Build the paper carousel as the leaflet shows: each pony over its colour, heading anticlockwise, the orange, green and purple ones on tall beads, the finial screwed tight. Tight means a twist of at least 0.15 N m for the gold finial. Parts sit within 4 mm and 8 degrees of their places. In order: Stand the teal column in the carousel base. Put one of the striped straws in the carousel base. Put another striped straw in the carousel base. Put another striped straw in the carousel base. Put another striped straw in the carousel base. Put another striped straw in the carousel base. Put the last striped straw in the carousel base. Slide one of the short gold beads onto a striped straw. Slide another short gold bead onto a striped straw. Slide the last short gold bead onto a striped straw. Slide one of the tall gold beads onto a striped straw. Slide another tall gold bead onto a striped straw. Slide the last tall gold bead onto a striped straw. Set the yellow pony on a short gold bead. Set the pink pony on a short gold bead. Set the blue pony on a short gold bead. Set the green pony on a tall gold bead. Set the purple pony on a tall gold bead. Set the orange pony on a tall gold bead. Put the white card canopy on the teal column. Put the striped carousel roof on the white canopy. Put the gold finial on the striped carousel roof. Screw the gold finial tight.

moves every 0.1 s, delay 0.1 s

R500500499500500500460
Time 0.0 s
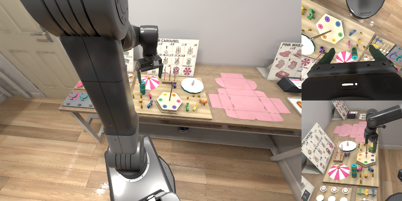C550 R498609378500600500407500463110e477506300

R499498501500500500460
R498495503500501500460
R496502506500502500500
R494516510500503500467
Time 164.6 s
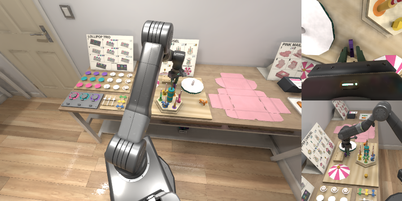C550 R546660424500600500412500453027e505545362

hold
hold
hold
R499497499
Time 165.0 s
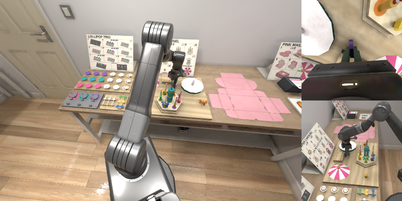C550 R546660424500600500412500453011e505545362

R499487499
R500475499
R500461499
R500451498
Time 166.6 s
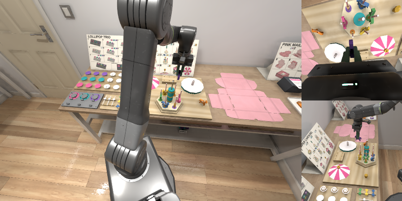C550 R544616397501600501404500527012e495517328

R497501456500537500500
R496502454500536500500
R496506452500534500500
R497510455500530500500
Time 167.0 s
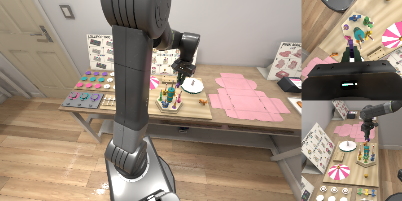C550 R543617378500600501433500574012e492512316

R498514467499520500500
R498515482499510500500
R499511493499504500500
hold
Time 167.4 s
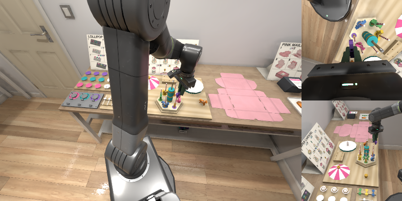C550 R542623364500600500459500591012e491509310

hold
hold
R498499500
R497500502
R496501503
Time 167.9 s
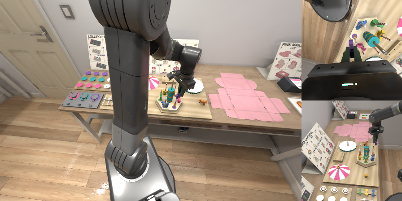C550 R541624364500600500460500592012e491510310

R496501504
R496501503
R496502503
R497503503
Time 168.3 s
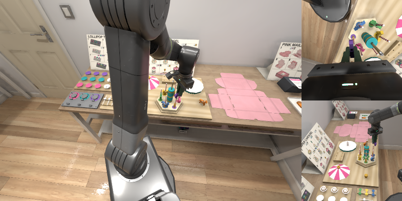C550 R540625366500600500460500592012e491510311

R497503502
R497504501
R497504501
R498505501
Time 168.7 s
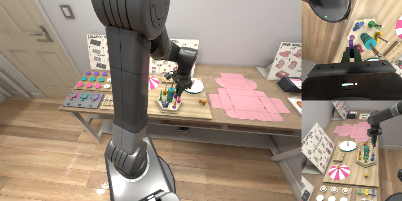C550 R539626367500600500460500592012e491510312

R499505500
R499505499
R499504499
R499504499
